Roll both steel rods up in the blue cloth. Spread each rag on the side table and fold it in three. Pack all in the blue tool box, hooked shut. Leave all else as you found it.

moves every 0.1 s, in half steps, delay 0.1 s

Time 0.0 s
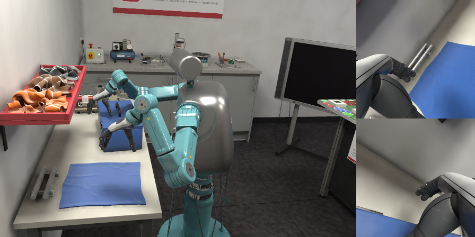C522 R404655629500600500400500509096t515488623i521606624m504606625e453646683 L450644514500600500600500491096t515512623i521394624m504394625e509654489

hold
R500494500 L500494500
R502478501e508494486 L502480501e497486503
R503460499e517484477 L504462500e497470503
R505448498499500502500e520470474 L504450500499500502500e497456501
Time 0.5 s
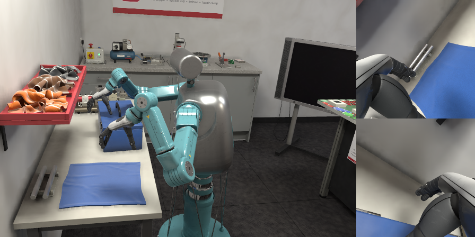C522 R404652629500600500400500509096t515488623i521606624m504606625e454645682 L450641514500600500600500491096t515512623i521394624m504394625e509652489

R502446501e518464475 L503446499e498448499
R497452501e516462479 L498450499e501450498
R498460499e516464483 L497458501e503456499
R500462500e516468483 L497462501e504458502
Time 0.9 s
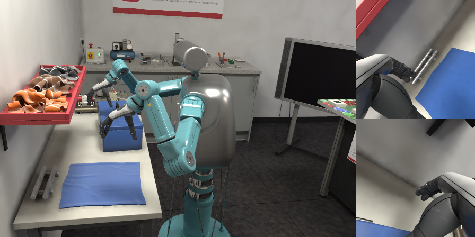C522 R404641629500600500400500509096t515488623i521606624m504606625e458638677 L450630514499600500600501491096t515512623i521394624m504394625e509642489

R500466500e517470481 L498464499e504462502
R498478499501500498500e520478480 L498476499501500498500e504474506
R497494501e514494484 Le500490504
Re506504492
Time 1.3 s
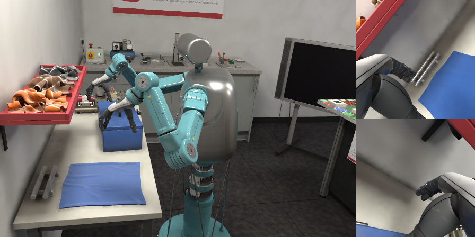C522 R404635629500600500400500509096t515488623i521606624m504606625e462632673 L450624514500600500600500491096t515512623i521394624m504394625e509634490

L497502501
hold
hold
B500501501
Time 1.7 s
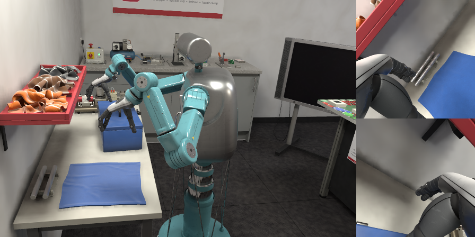C522 R404636629500600500400500509096t515488623i521606624m504606625e462633672 L450624514500600500600500491096t515512623i521394624m504394625e509634490

B499508505
B497519512
R501498494 B494532519
B492543525
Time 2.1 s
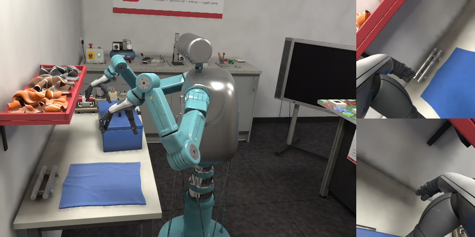C522 R404636621500600500400500507096t515488623i521606624m504606625e462632667 L453624507500600500600500493096t515512623i521394624m504394625e512634486

B491551530
B490557535
B489561538
B488563538
